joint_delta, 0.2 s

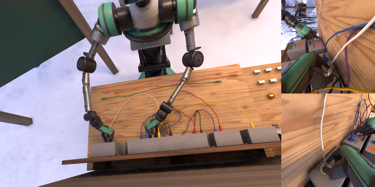R joints 50 47 -48 62 89 -43 -127, 666 -364 50, 79 -22 -57, -3 91 -41, 0, tips 17 36 124, 16 58 125, 7 45 63, -10 43 56, -22 42 51. L joints 53 8 -58 59 55 -26 -80, 662 -65 47, 79 -3 -61, 6 100 3, 6, tips 16 -32 124, 16 -62 125, 7 -44 70, -10 -41 63, -21 -40 57. Torso joints 290. Base. Camera 750 26 1021, -37 -14 -92, 8 98 -18

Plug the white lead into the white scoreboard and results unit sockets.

R500500500499500500500499t501532484i507468482r500500500l500500500 L462503502551304507589507t498505501i500496500m499500502r500500504l500501504 B500500500
